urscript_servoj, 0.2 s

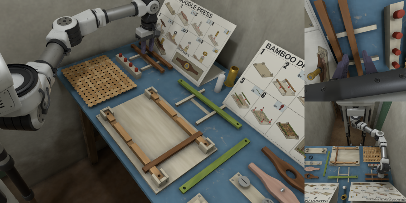R joints -52 95 88 60 87 95 81, 850 242 68, 0 1 -100, -100 -1 0, 34. Torso joints 567. Base. Camera 217 -552 739, 47 53 -71, 79 -61 7
servoj([-0.8999, 1.6577, 1.5273, 1.0435, 1.5228, 1.6541, 1.4164])
rq_move(177)
set_torso([0.567])
set_base([0.000, 0.000, 0.0000])

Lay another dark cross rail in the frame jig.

servoj([-0.8985, 1.6433, 1.5359, 1.0434, 1.5306, 1.6398, 1.4159])
